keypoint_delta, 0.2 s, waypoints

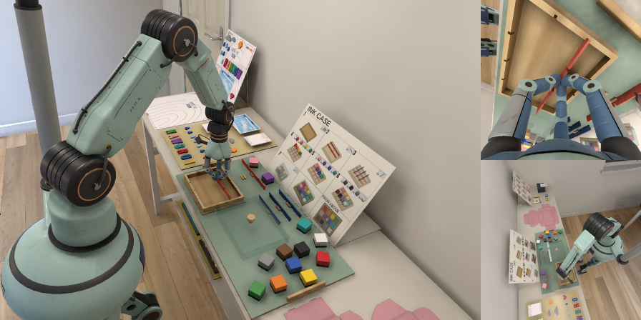R -51 788 979, -3 99 -10, 90 7 43, 0, tips 0 -9 147, 5 5 146, -6 5 146. Base. Camera 836, 2 59 81, 100 -4 0

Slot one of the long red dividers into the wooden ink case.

R500510497499500505499500505t500514492i486490490m514490490 B500500500
